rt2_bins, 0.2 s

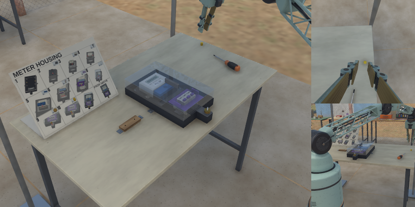R 1059 -542 127, 21 -3 -98, -19 -98 -1, 33. Camera 82 963 966, 52 -58 -62, -74 -67 0

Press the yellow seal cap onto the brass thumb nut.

0 133 122 105 128 127 125 207
